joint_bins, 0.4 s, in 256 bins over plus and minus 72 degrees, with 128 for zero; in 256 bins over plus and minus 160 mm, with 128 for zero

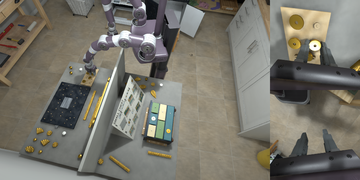R joints 11 28 48 111 -1 -7 64, 301 -235 148, 1 0 -100, 96 27 1, 43. L joints -16 85 11 49 0 34 79, 536 48 33, 0 -1 -100, -89 45 0, 32. Torso joints 927. Base. Camera 289 955 1255, -10 -48 -87, -99 15 3

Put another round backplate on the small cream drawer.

128 128 128 128 128 128 128 116 128 124 129 131 128 127 128 74 128 128 128 128
